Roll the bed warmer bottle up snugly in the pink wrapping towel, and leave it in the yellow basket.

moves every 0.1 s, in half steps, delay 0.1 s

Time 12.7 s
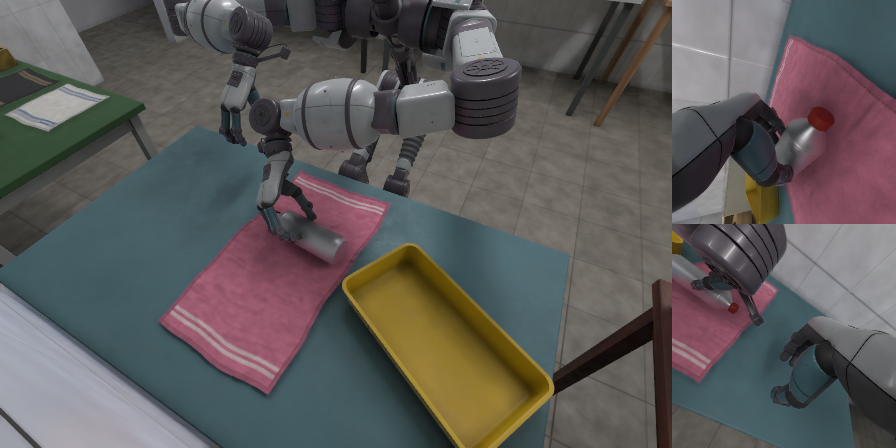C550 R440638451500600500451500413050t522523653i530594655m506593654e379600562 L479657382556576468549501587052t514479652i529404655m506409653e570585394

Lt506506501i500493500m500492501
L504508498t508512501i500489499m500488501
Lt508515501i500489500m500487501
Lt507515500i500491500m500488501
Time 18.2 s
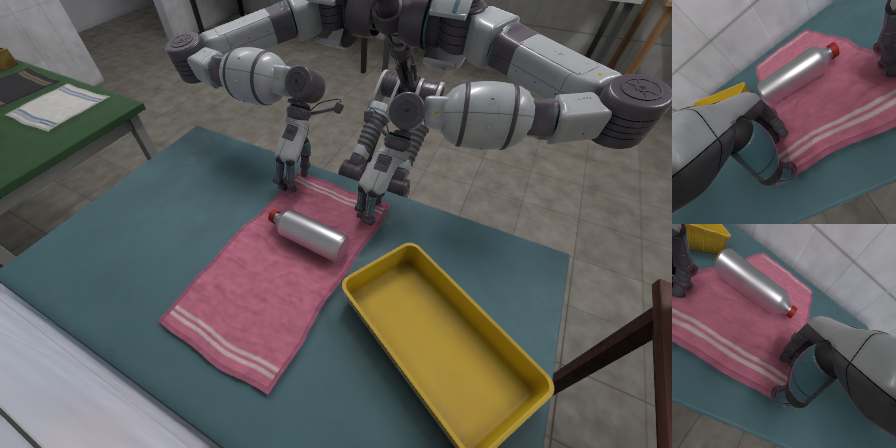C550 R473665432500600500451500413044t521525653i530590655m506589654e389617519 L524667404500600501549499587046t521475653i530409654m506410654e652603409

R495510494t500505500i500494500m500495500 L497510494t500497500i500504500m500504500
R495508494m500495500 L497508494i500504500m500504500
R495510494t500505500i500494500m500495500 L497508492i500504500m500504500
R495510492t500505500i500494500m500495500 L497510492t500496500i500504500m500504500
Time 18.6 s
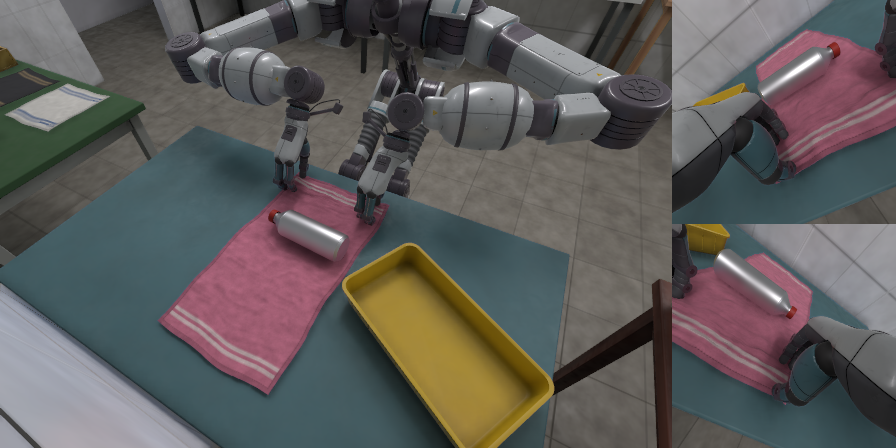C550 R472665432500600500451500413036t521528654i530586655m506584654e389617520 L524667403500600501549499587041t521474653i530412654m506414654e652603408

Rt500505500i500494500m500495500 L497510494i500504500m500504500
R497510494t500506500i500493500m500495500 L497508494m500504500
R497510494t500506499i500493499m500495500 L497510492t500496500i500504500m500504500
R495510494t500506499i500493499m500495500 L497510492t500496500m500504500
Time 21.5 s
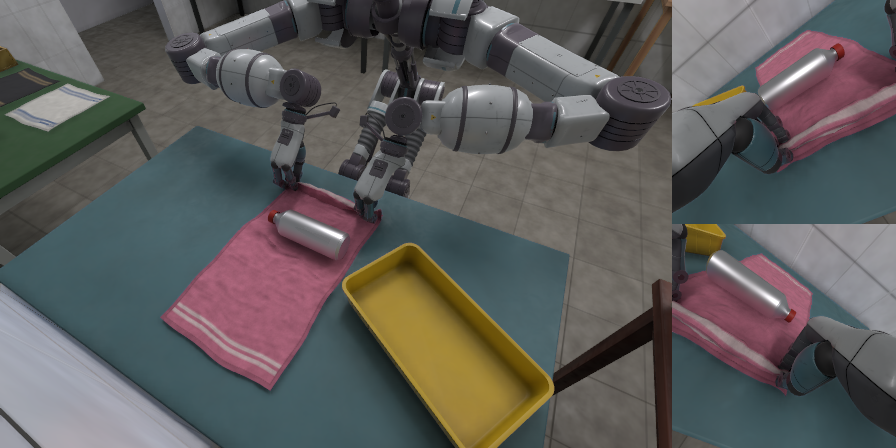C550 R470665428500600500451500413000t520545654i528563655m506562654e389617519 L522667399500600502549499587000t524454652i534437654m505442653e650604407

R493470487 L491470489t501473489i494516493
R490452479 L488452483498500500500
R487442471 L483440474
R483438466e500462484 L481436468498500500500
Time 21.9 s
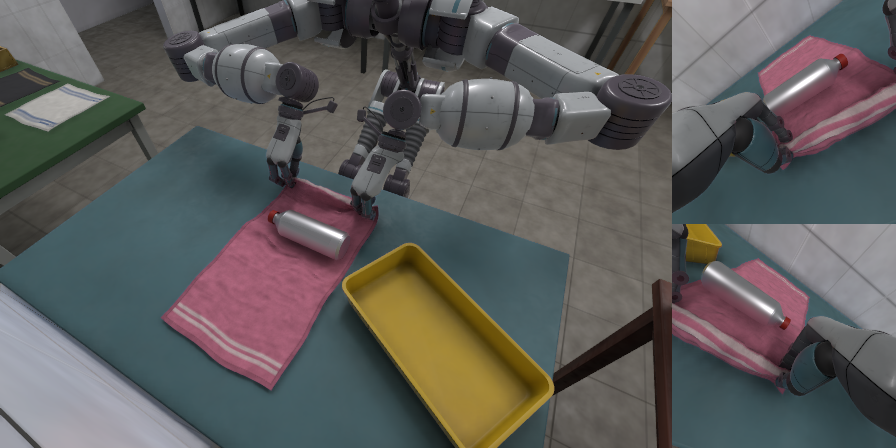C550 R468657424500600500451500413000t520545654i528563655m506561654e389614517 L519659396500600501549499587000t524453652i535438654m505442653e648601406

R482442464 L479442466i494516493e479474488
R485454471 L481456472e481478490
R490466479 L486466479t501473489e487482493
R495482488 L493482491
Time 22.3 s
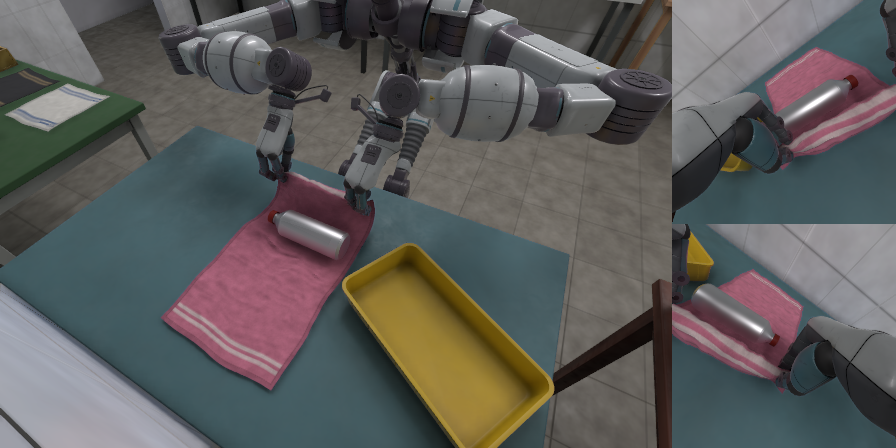C550 R465647418500600500451500413000t520545654i528563655m506561654e389608515 L515649390500600501549499587000t524454652i536439654m505442653e645597404

L500494496
hold
R500500500
hold
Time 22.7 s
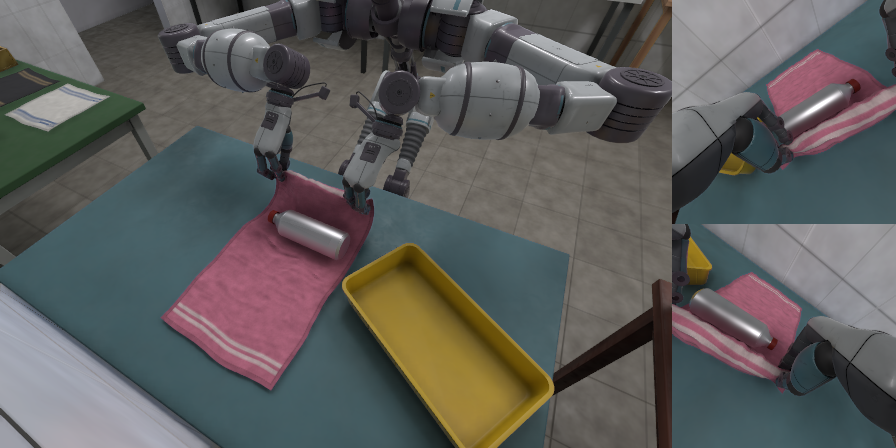C550 R465647417500600500451500413000t520545654i528563655m506561654e389607514 L515648390500600500549499587000t524454653i536439654m505442653e645596404

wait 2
R495496492 L495496492
R490490483 L490492483
R483482468 L481482468
R475478454 L474478456
R468476443e508482483 L466474443
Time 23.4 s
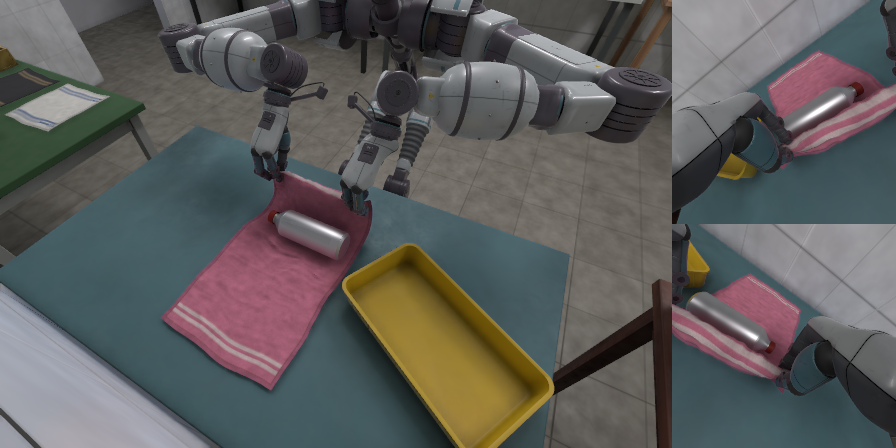C550 R462644413500600500451500413000t520545654i528563655m506561654e390606513 L513646385500600501549499587000t524454653i536439654m505442653e641596402

R466478437 L463478435
R465484433 L461484433
R465496435 L463496435e464494485
R466504439 L466504437
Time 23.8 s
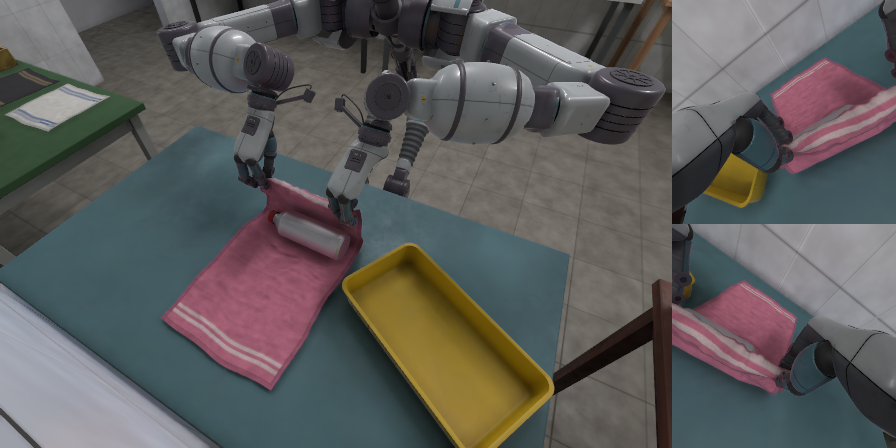C550 R457640402500600500451500413000t520545654i528563655m506561654e392604509 L506642374501600501549499587000t524454653i536439654m505442653e635594400

R468510443 L468508441
R471518451e509506485 L471516449
R474524456e509504485 L474522456
R478528462 L478528462
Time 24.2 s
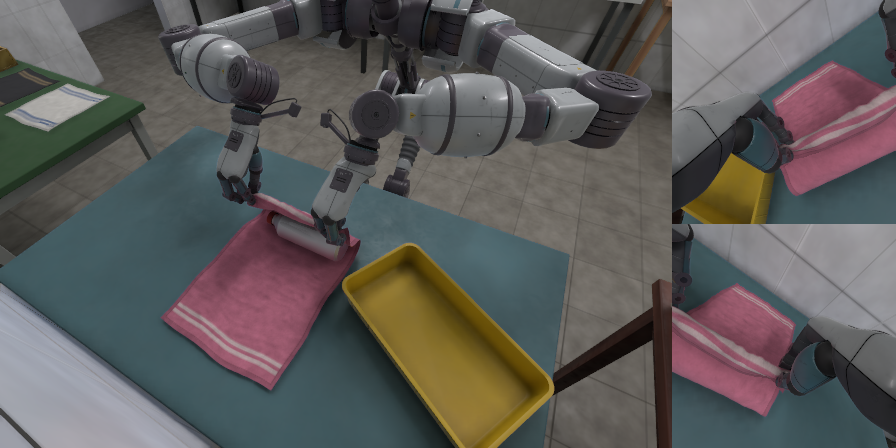C550 R449642389500600500451500413000t520545654i528563655m506561654e394605505 L499644361501600501549499587000t524454653i536439654m505442653e627595397

R483530466 L483530466
R485530471 L483528470
R485526475 L485526475
R488518483t503523492i501488495m501498498 L490518483t500482493i494508496m501499499
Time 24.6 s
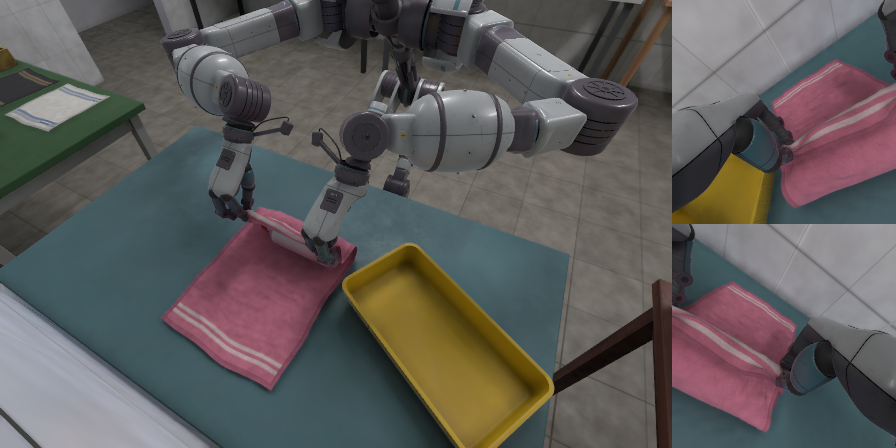C550 R446648383500600500451500413000t520545654i528563655m506562654e396607503 L496649355501600501549499587000t524454653i536439654m505442653e624598396

R493512489t502503497i502506499m500512500 L493510489t499500499i494492500m500487501e494498499
R497506492t501490499i502518499m500516500 L495504492t498512501i496481501m500481502
R497500492t501486500i501520500m500514500 L497500492t500516501i498480501m500477501
R497500494t500485501i501517500m500513501 L497502494i499484500
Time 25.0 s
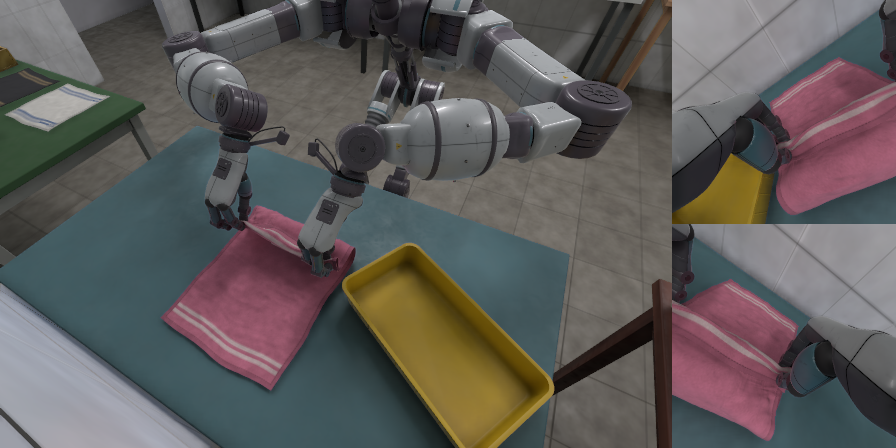C550 R444650380500600500451500413011t522542652i530573654m506574654e396609502 L494652352500600500549499587010t522458653i530427654m505428654e621598395

R495500494t500493501i500506501 L497502492t500506500i499493500m501492500
R495500494t500499500 L495500494i500499500
R495498494i500499500m500501500 L497498494
R500490496t500501500 L498490496m500501500
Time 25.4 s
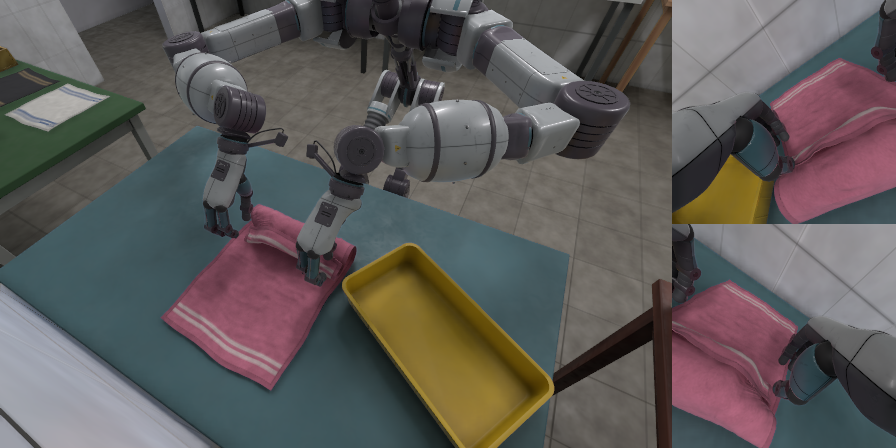C550 R443650379500600500451500413031t521532653i530584655m506583655e397609501 L493652351500600500549499587031t521467653i530416655m506416654e621598395

R500480498t500499500m500501500 L500480498
R496462500t500495500i500504500m500504500 L500462504498500500500
R488450505498500498500t500492500i500508500m500508500e491474511 L501452512496500502500
R476440516491500495500t500490500i500511500m500510500e479478532 L503450530491500507500
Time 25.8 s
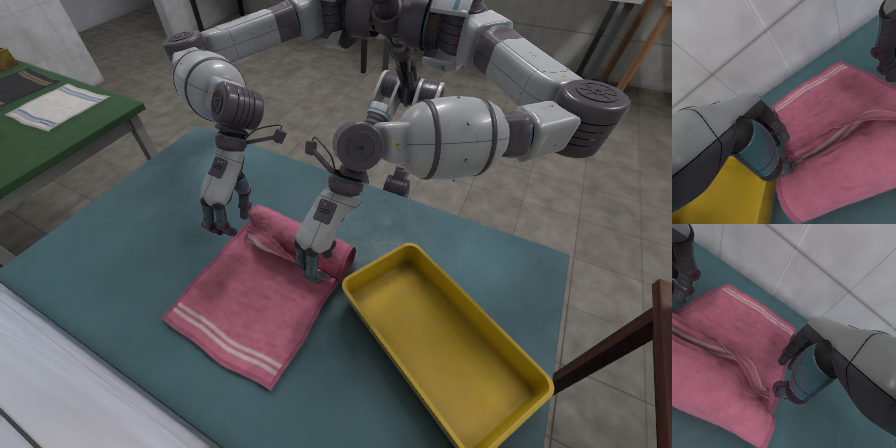C550 R443645379500600500451499413035t521530653i530585654m506586654e396606501 L493647351500600500549500587031t521468653i530417655m506417654e621596395

R461442528487500491500t500489500i500511500m500511500e467486555 L507462552483500510500
R444452546481498488500t500489500i500511500m500511500e454502587 L510478579475500513500e544498514
R429460557477498486500t500488500i500511500m500511500e449512614 L512492597471500515500e546508514
R418466566474498484500t500488500i500511500m500511500e449518632 L515504607468500517500e544520516
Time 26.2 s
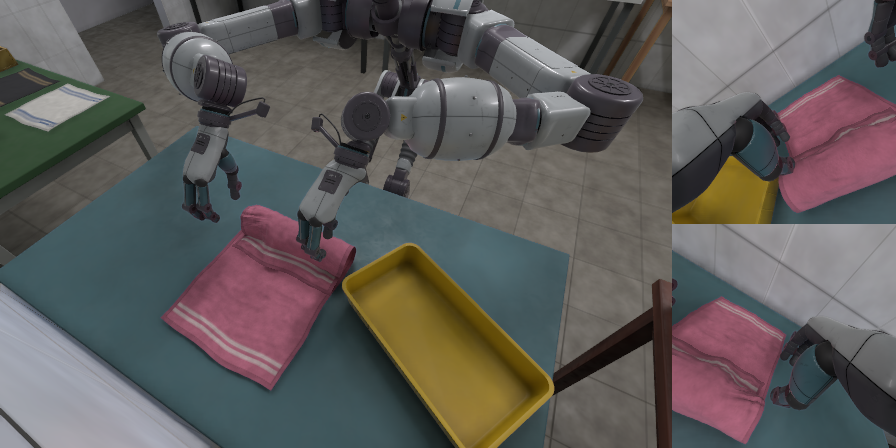C550 R434634385506599489452493413061t521517653i530599655m506599655e388605517 L494640362492599487548515586030t521468653i530417655m506417654e629596398

R418470564472498483500t500488500i500511500m500511500e457518635 L515508607468500517500e535528511
R426474560474496484500t500490500i500510500m500510500 L514510599472502517500e525528510
R437480550479498486500i500506500 L512510583475500515500e511526505
R453482537485498489500 L508508560483500510500
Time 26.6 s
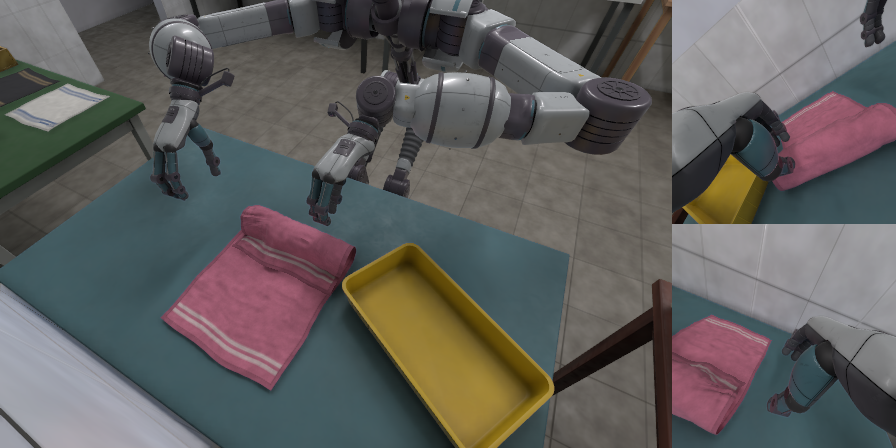C550 R419628397516595472452482414088t521504653i530613655m506613655e381608542 L497641382480592466545539580030t521468653i530417655m506417654e634601400

R470492523489498493500 L506508538488500505500
R487496509 L502506516
L501504506
hold
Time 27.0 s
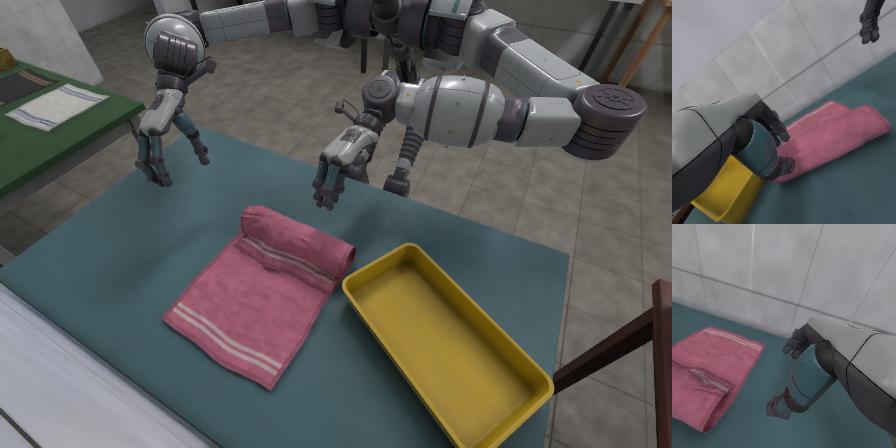C550 R414626401520592466452478415092t521502653i530614655m506614655e380609549 L497641388477588459544547577030t521468653i530417655m506417654e634603400

hold
hold
Lt505497501i500494501m500499501
Lt534482497i501477501m499484505
Lt558459482i504441491m499457505
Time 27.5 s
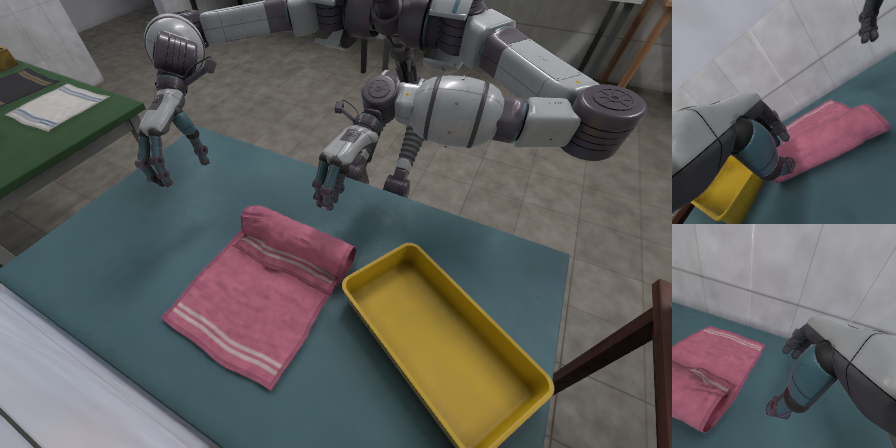C550 R414626401520592466452479415092t521502653i530614655m506614655e380609549 L498642388477588459544547577031t522467653i530416655m506417655e634603400

Lt558438462i507419470m500419489
Lt528428447i506435468m501418473
Lt495441454i503468478
Lt484465473i501491491m501477483
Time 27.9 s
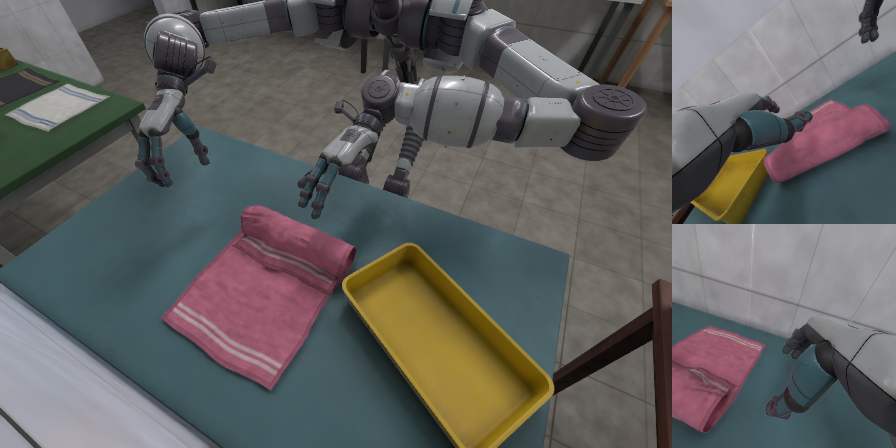C550 R414626401520592466452479415092t521502653i530614655m506614655e380609549 L498642388477588459544547577045t592396609i537331628m506329643e634603400

Lt487487491i501494493m500488489
Lt493496498m500492492
L500506500t496498499
L502518502
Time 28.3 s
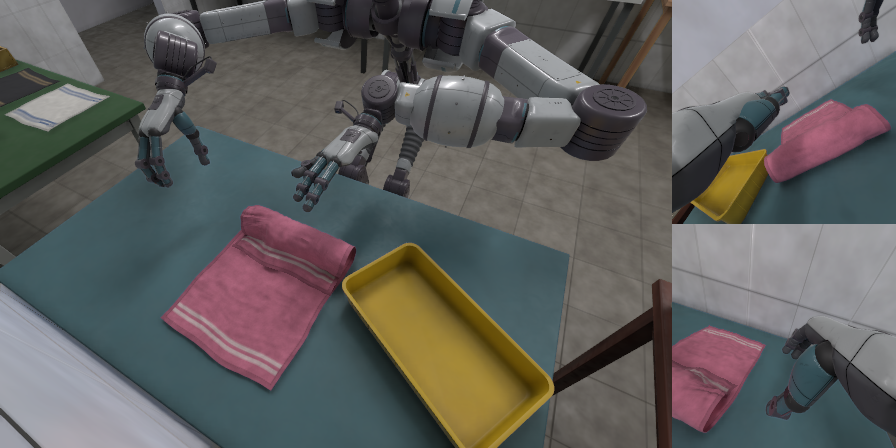C550 R414626401520592466452479415092t521502653i530614655m506614655e380609549 L498642388477588459544547577035t575373593i537324621m506312628e634603400

L503540506
L505564508e502528502
L505584510e500540504
R498500500 L507598511e501548506
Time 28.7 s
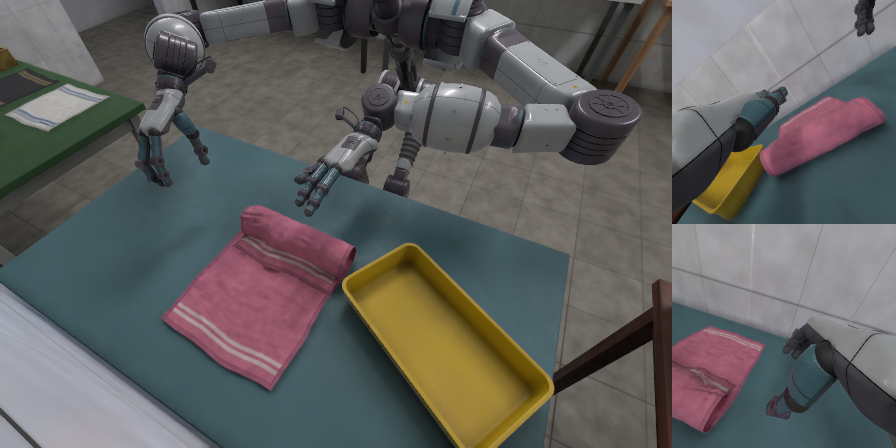C550 R414626401520592466452479415092t521502653i530614655m506614655e380609549 L498651389477588459544547577035t572372592i538323620m506310626e634609400

L505598510e499550506
L502592504e496542504
L493572487
L481552466
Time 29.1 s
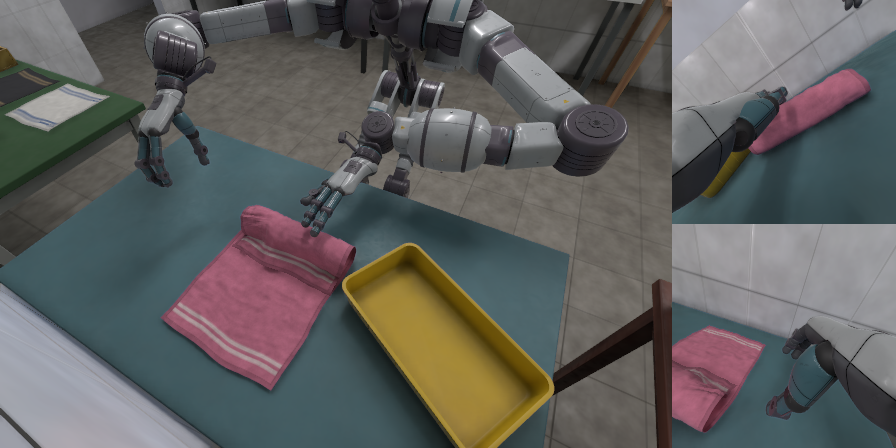C550 R414626401520592466452479415092t521502653i530614655m506614655e380609549 L499670391477588459544547577035t572372592i538323620m506310626e634618401

L468530443
L458514422e471498489
L449504409e464490485
L444496401i500503504e456486484
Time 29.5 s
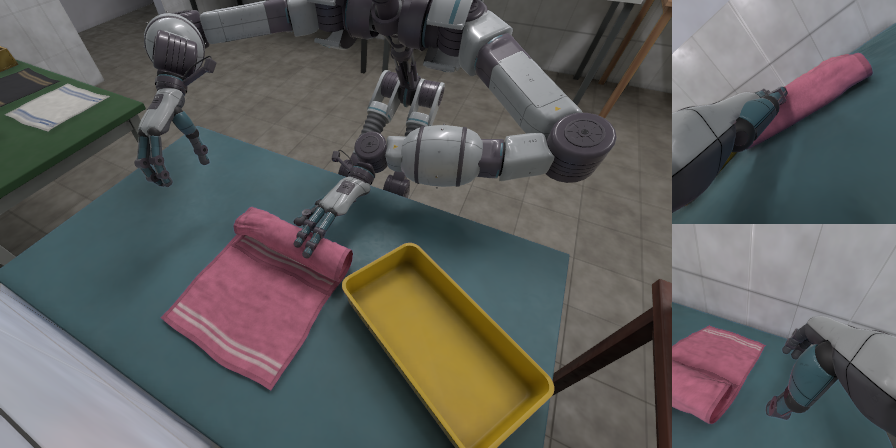C550 R414626401520592466452479415092t521502653i530614655m506614655e380609549 L492675379477588459544547577036t572372591i538321617m506310625e628619399

L444496397t499500502e454490484
L443500395i500500501e448490483
L443504395t500502504i500500499e444492483
L443506395e442494486
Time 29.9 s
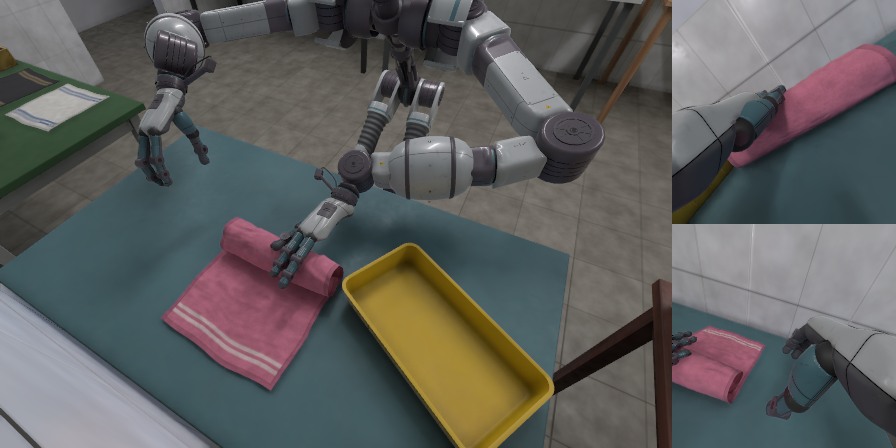C550 R414626401520592466452479415092t521502653i530614655m506614655e380609549 L482673362476588459543547577033t572370589i538323620m506310626e621617397

L443510395e436496486
L443510395t500502504e435498488
L443510395i500501500e429498489
L443514395t500501502e425502491
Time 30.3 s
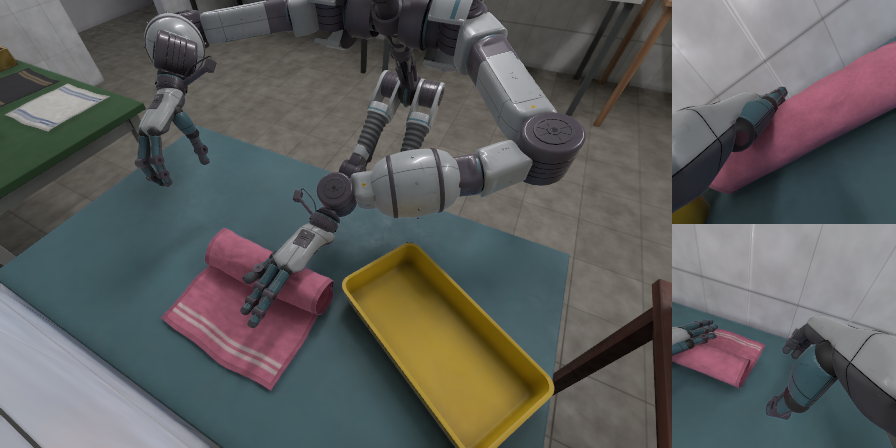C550 R414626401520592466452479415092t521502653i530614655m506614655e380609549 L471672341476589460543546577034t572372592i537326624m506310626e609615394

L448516401i500496495e429504495
L455512412e431506497
L465508431e448506499
L475500454t500500499e464506500
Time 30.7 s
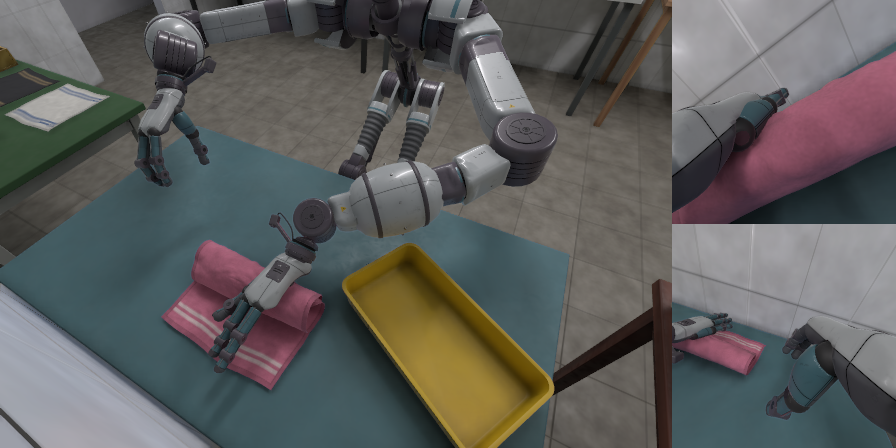C550 R414626401520592466452479415092t521502653i530614655m506614655e380609549 L459673321478590461544545578035t573373594i537326624m506310626e592613392

L487488475i500501500e484500500
L497474494t500499498e502492500
L509464513i501496495e522488500
L520466536e534486499
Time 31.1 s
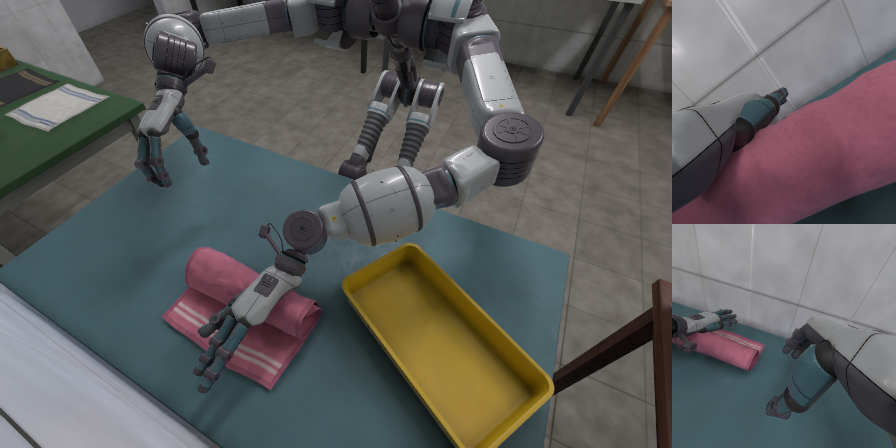C550 R414626400520592466452479415092t521502653i530614655m506614655e380609549 L457671316478589460544546577033t573373593i537329627m506310626e590613392

L532478557e552492501
L542490578i500496495e565498504
L553502591i500501500e569500505
L556504599e569500507
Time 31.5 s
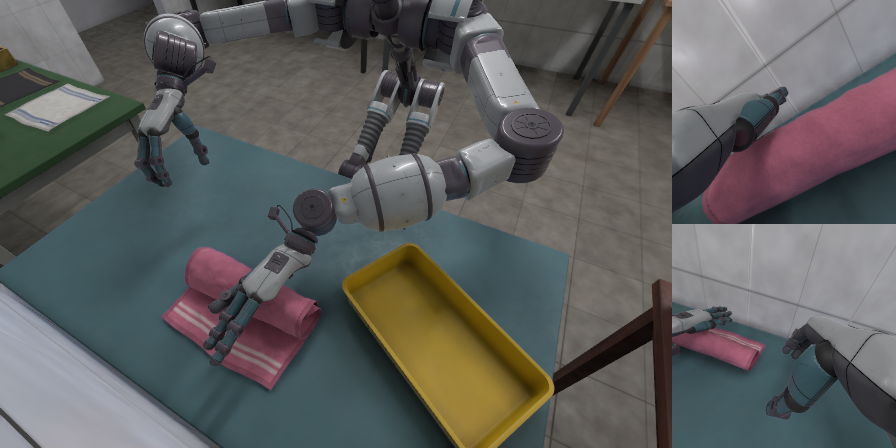C550 R414626401520592466452479415092t521502653i530614655m506614655e380609549 L462666327477588459544547577034t573372592i538326623m506310626e599611393

L554508597i500496495e565506510
L549514592e557510510
L542524574e543512510
R500502498 L531534553e529514507
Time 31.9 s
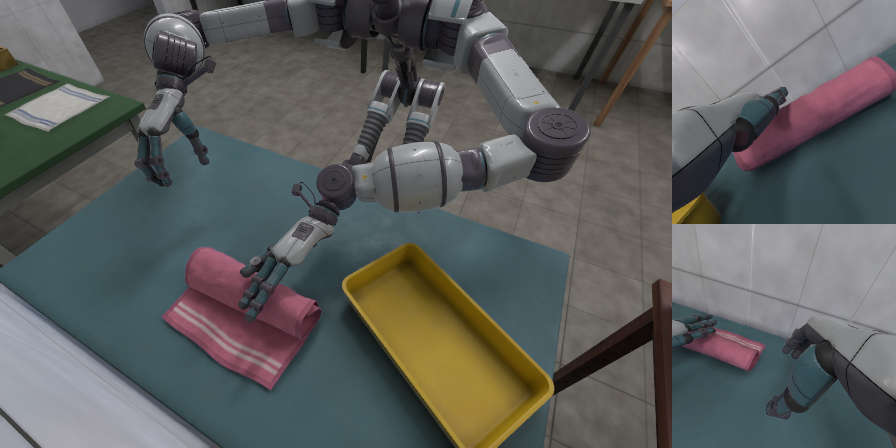C550 R414626401520592466452479415092t521502653i530614655m506614655e380609549 L473667346476588459543548576034t573372592i537327624m506310626e613612394

R499502488 L512536521i500501500e508514503
R497504474 L493536487e488514499
R493506452 L471526453e467508495
R489510431 L459524428i501500499e453506493
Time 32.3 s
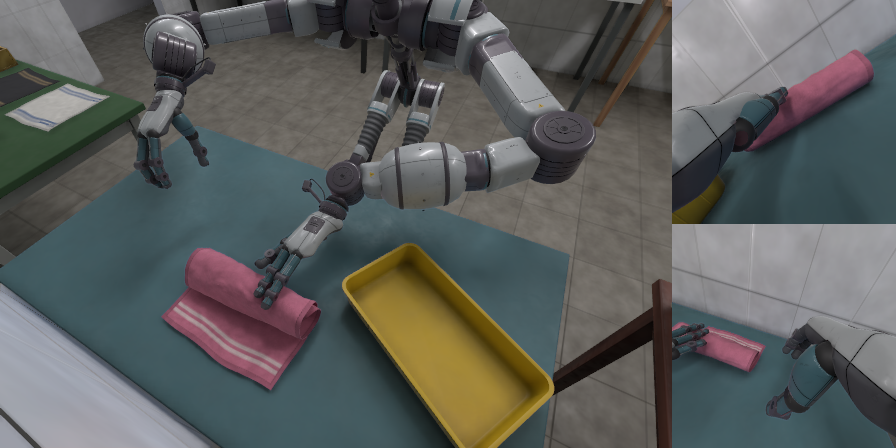C550 R414626398520592466452479415092t521501653i530614655m506614655e381609545 L476672350476588458543548576035t573372592i536325622m506310626e614616395

R487512413 L449520409i501500499e439498490
R486514403 L444514399i502500498e429494489
R484512401 L443508395i502500497e421492490
R486512401 L444506397i501499496e417492492
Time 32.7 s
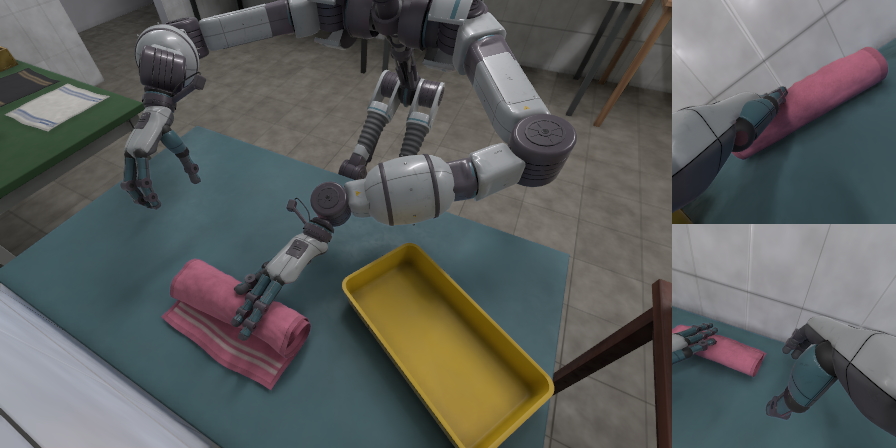C550 R412628383520592466452479415092t521502653i530614655m506614655e383610533 L467673335476588458543548576033t573371590i537325622m506310626e605615394

R486510401498500500500 L448504403i500498496e419494496
R486512399 L455508416t499501503e423498498
R486512399 L465506435t499501503i500499500e440500500
R488512401498500502500 L478498456t499501503e460496500
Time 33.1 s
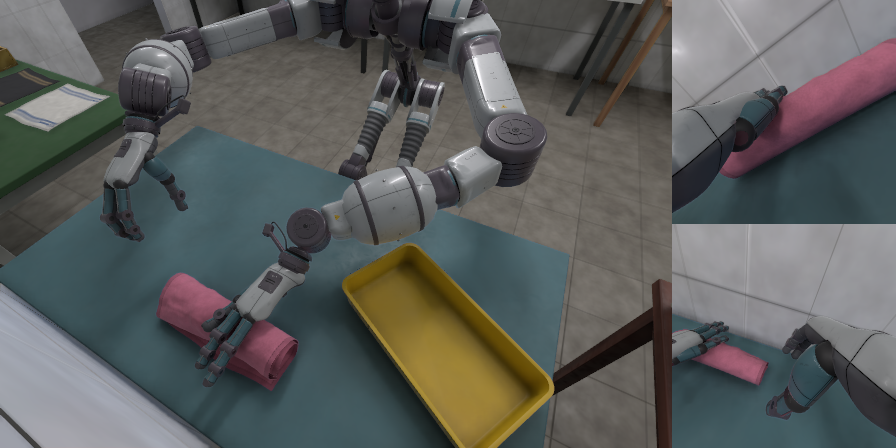C550 R409630364521592467453480414092t521502653i530614655m506614655e389610516 L456673317476588460544547577034t573371590i538323618m506310626e590614393

R501512407 L491486475t500502503
R518516418 L503468488500500502500t501502502
R539520430 L516446496503502506500t501501500
R557522442e539506446 L530430503507506511500t499499499e552464495
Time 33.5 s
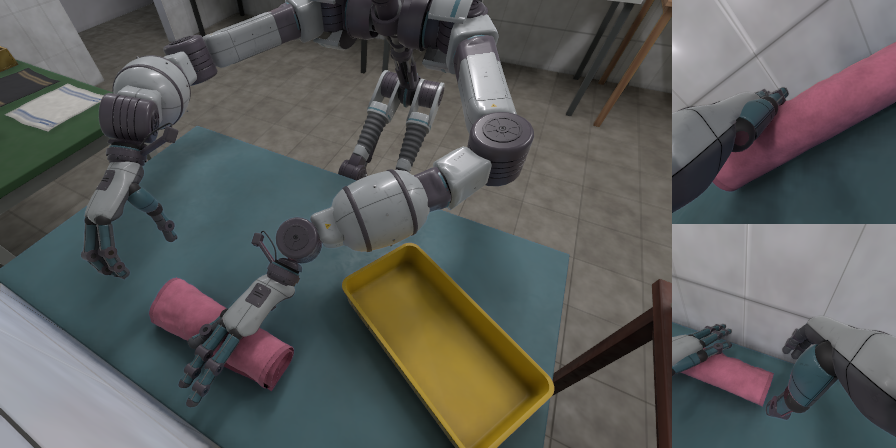C550 R410633343521592467453480414092t521502653i530614655m506614655e400611496 L454669310476589460543546577037t573374594i538323619m506310626e587611392

R571526451e537506452 L549422505512510515500t499498498e576458496
R578528454e538508454 L567416503516512521500e597456500
R576528456e538512456 L573420505520514524500e601460506
R570526461500500500500e536512460 L567426505520514524500t500500499e594464511
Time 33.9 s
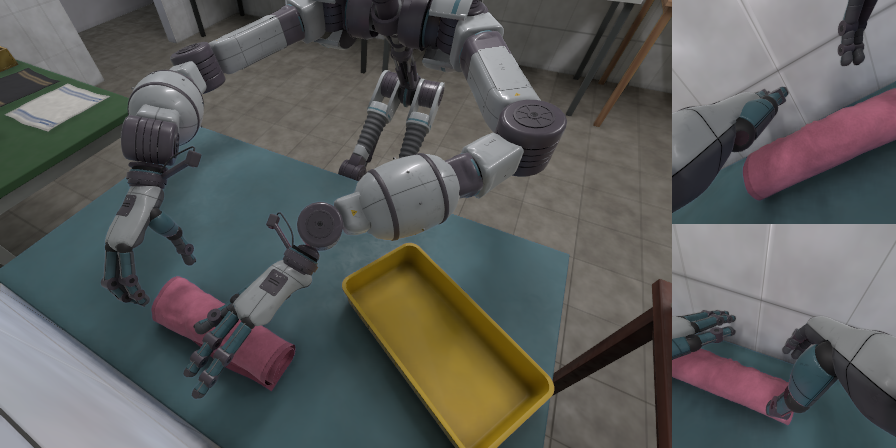C550 R424638333520592466453479414092t521502653i530614655m506614655e408612486 L464653312464588469543545578035t573372592i538323619m506310626e604603392

R555518470e529508469 L553442505516512519500t501500500e571470511
R536514480 L537458504511508513500t499500500e547476507
R517508490 L520480502507504507500e527486505
R508504495 L508490499
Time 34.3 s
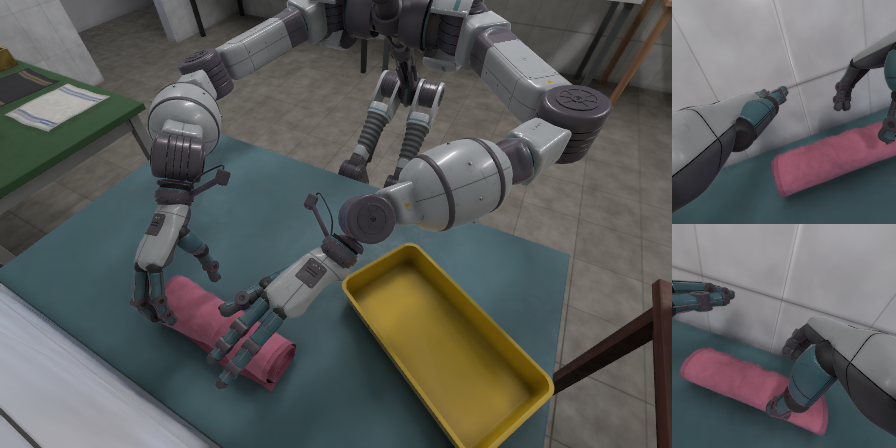C550 R434642328520592466453479414092t521502653i530614655m506614655e413614481 L473643313452586481544542579035t573372591i538323619m506310626e615598394

hold
hold
hold
Li500500501
Lt513509505i498506507m500503503
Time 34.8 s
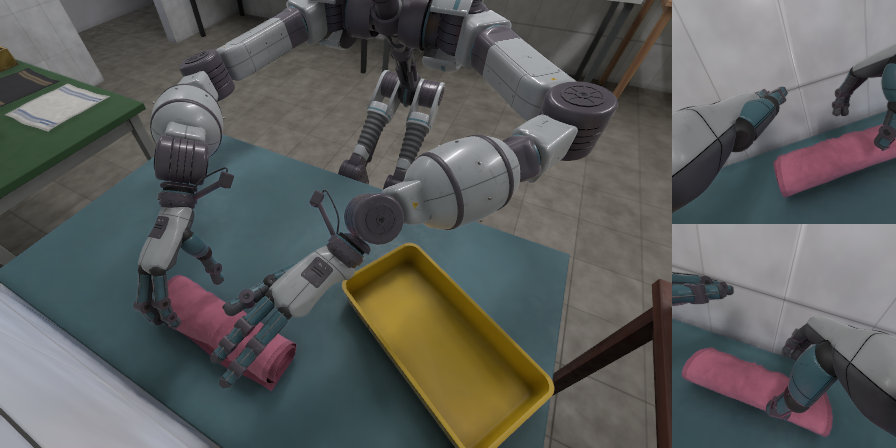C550 R434642327520592466453479414092t521502653i530614655m506614655e413614481 L473642313451585481543542580035t572372591i538323619m506310626e615598394

Lt528539525i496520520m500516514
Lt518575547i494531526m499531522
Lt477604556i494539526m499542521
Lt430606539m500541515
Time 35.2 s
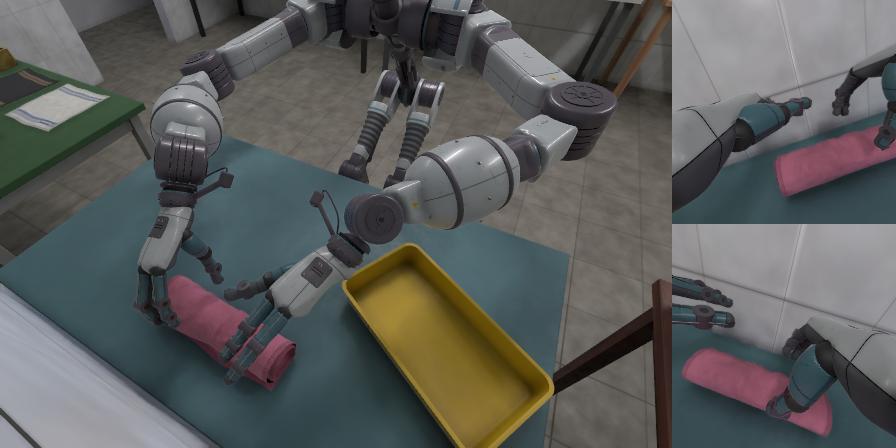C550 R434642327520592466453479414092t521502653i530614655m506614655e413614481 L473642313451585481544542580062t598422625i533346641m506333644e615598394

Lt431573516i498518508m500528507
Lm500515503
Lt484514497
L500500500502500500500t494499499i500505501m500504500
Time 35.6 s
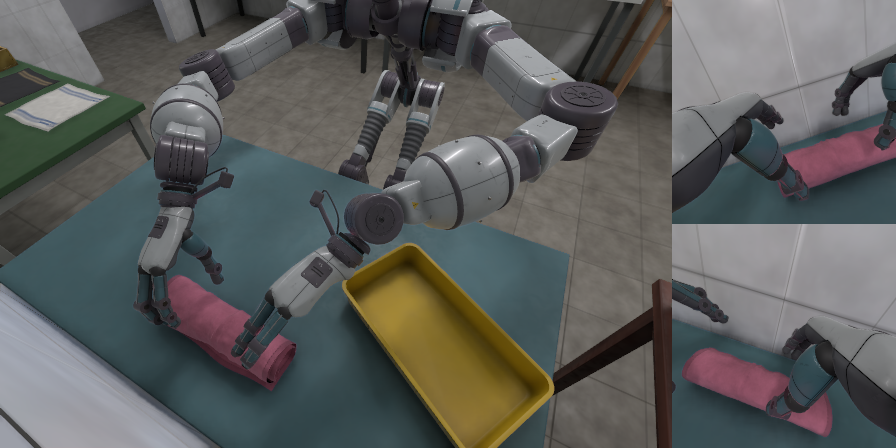C550 R434642327520592466453479414092t521502653i530614655m506614655e413614481 L473642313451585481544542579119t526511653i530370653m506369654e615598394

R504506502 L496506498504502498500t497495500i500508501m500506500
R506512503500502500500 L492512497508502495500t498494501i500508501
R512524503500506500500 L483524492515504492500t499495501i500506500m500506500
R514534503500506500500 L479532488521504488500i500505500m500506500
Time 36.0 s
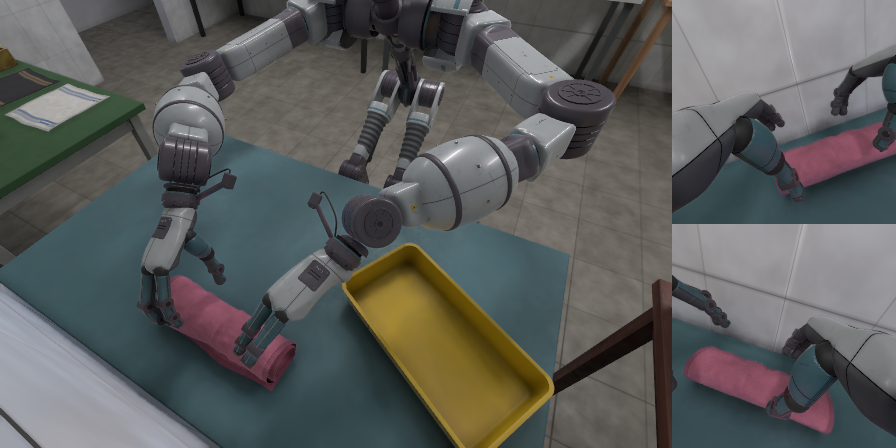C550 R435644328520592466452479415092t521502653i530614655m506614655e413615481 L472645313453588487546536581109t522507653i530380655m506375654e612596393

R520544500500506500500 L473540487521506488500i500505500m500506500
R518548496 L473548491519506488500i500505500m500506500e439498492
R515546490500504500500 L473550493513504493500i500505500m500506500e449510495
R511542487 L476548496508502495500t500499499i500505500m500506500e462516498
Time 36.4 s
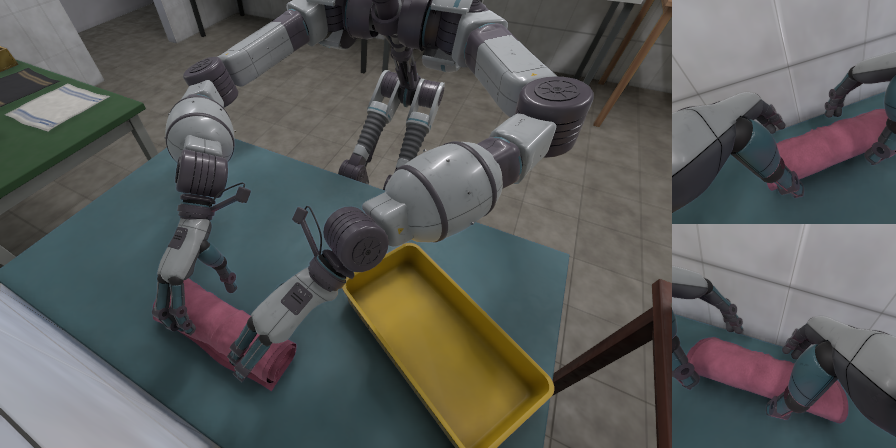C550 R439652327519592465449479416092t521502653i530614655m506614655e414619481 L467652311460591500551523583100t521504654i530385655m506382654e603594392

R509536487 L480546500t500497499i500505500m500505500e470520497
R509532487t500502500i500498500m500498500 L484540500t500496500i500505500m500505500
R503522492t500505500i500495500m500495500 L488528499t500496500i500505500m500505500
R504516496 L492518499t500495500i500505500m500505500
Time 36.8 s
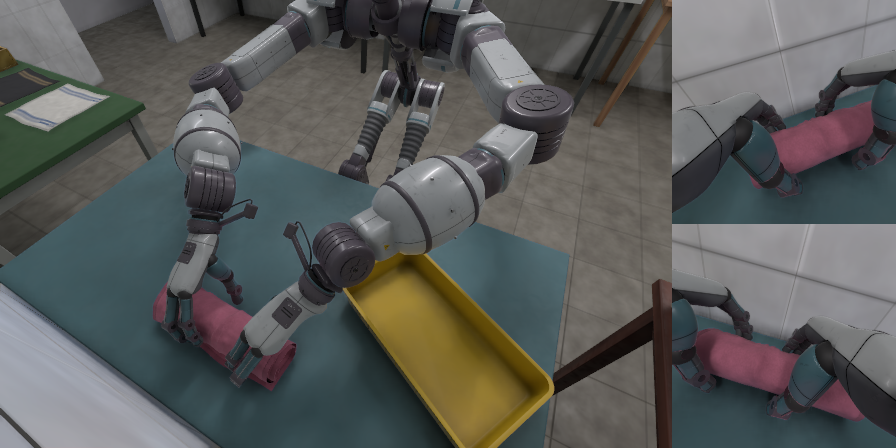C550 R440660325519592465449479417088t521503653i530612655m506613655e418623478 L463662311461592502552521583090t521501653i530392655m506389654e595599392

Rt500505500i500495500m500495500 L496510500t500495500i500505500m500505500
Rt500504500i500495500m500495500 Lt500496500i500505500m500505500
Rt500504500i500495500m500495500 Lt500495500i500505500m500505500
Rt500504500i500495500m500495500 Lt500495500i500505500m500505500
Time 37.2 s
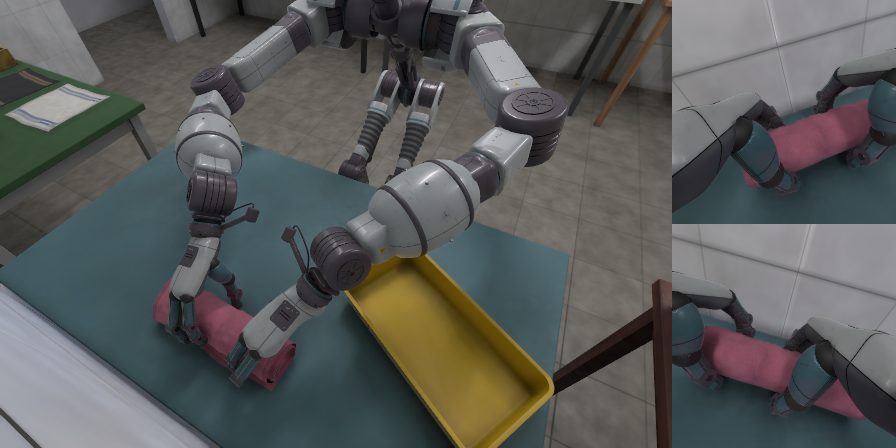C550 R441660324519592465449479417077t521509653i530606655m506606655e418623478 L463663311461592501552521583078t522495653i530398655m506396654e595599392

Rt500504500i500495500m500495500 Lt500495500i500505500m500505500
Rt500504500i500495500m500495500 Lt500495500i500505500m500505500
Rt500504500i500495500m500495500 Lt500495500i500505500m500505500
Rt500504500i500495500m500495500 Lm500505500
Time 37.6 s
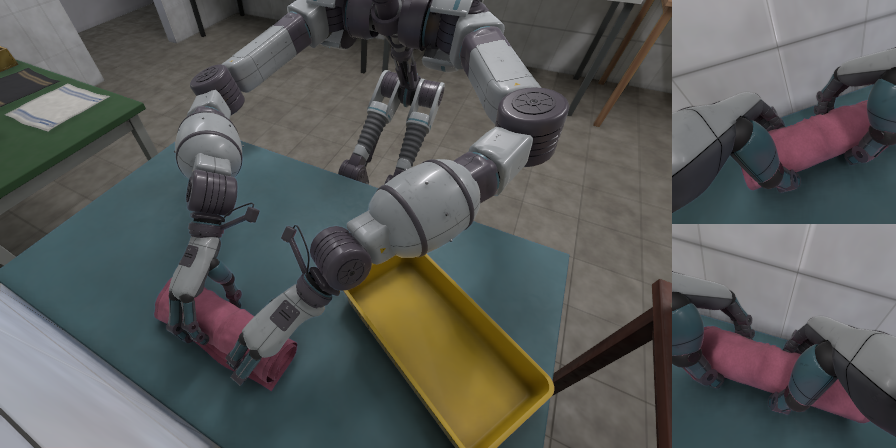C550 R440660324519592465449479417070t522512653i530602655m506602655e418623478 L463663311461592501552521583071t521493653i530401655m506401654e595599392

Rm500495500 Lt500499500i500501500m500505500
Rt499500500i500495500m500499500 Lm500505500
Rt500511500i500493500m500496499 Lm500505500
Rt501522498i499486499m500492498 Lm500505500
Rt502532495i499480497m500489497 Lt500492500i500504499m500502499
Rt502532495m500489498 Lt501481500i500511499m500506499
Lt502469497i500518497m500510497
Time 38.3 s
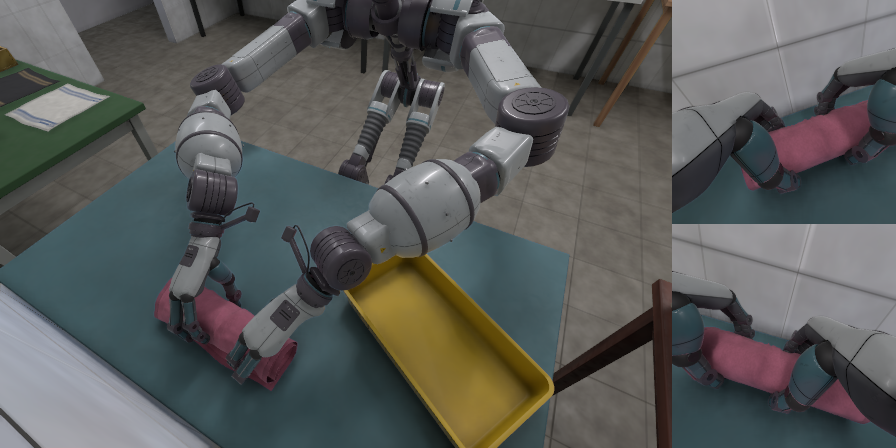C550 R441660325519592465449479417068t521513653i530601655m506601654e418623478 L463663311461592501552521583071t521494653i530402654m506403655e595599392

Rt502532495i500479497m500488498 Lt502466497i499520497m500512497
hold
hold
hold
hold
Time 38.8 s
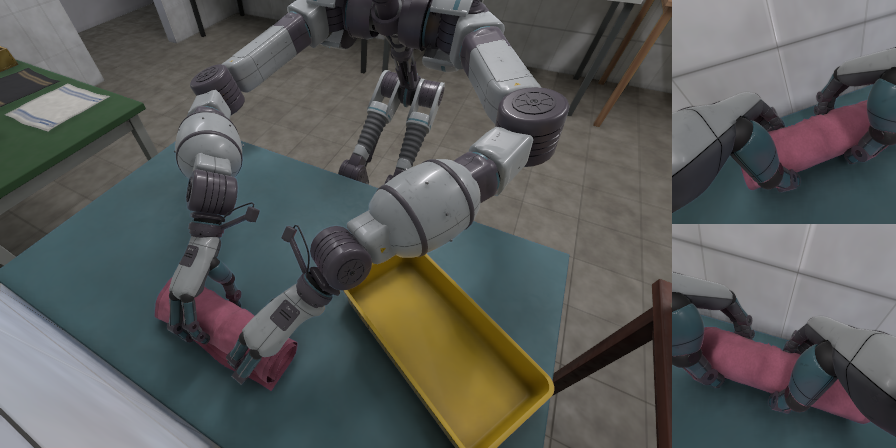C550 R441660324519592465449479417068t521513653i530601655m505601654e418623478 L463663311461592501552521583069t521492653i530403654m506403655e595599392

hold
R500494498 L502492500
R500484498 L502482500
R500466500t502533495e496478498 L500464498
R502446502e494468497 L502446500
R506424503500502500500e495460494 L506426499502502500500t502466496
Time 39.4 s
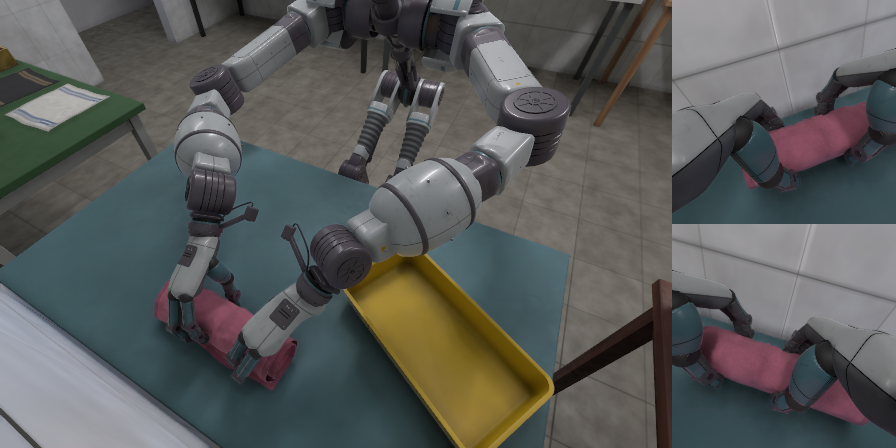C550 R440657324519592465448479417068t521512653i530601655m505601655e417620478 L463659311461592502552521583069t521492653i529403655m506403655e595597392

R515414505502504498500e501458488 L514412499504504498500
R524402502504510496500e508450483 L521402494506508495500
R534402501506512495500e516448476 L529402491505512493500
R548412499508514495500e525450471 L541410488505514493500
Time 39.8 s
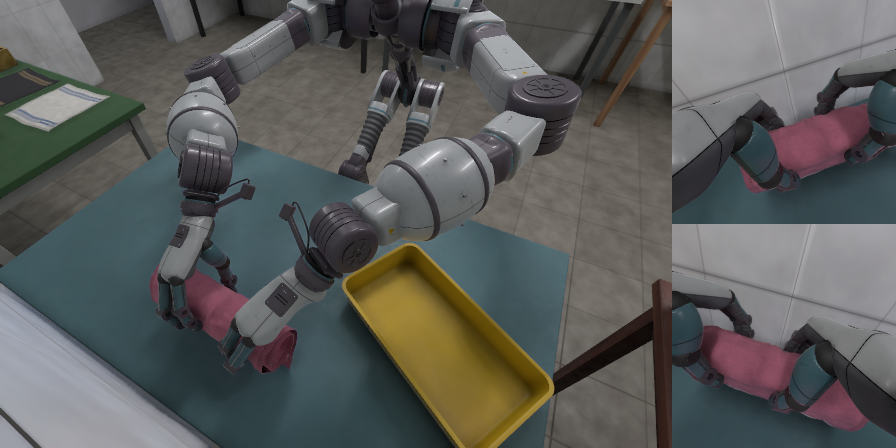C550 R444640324520592466444482419068t521512653i530601655m505601655e419611475 L465642310463593505555518581069t521492653i530403655m506403655e597590392

R564428498508514495500e535454464 L555426487507516493500
R584450494508516495500e546468461 L574448481507514493500
R598470492506514495500e552474457 L590472479507514493500
R609490489508514495500e562486456 L602490478507514493500
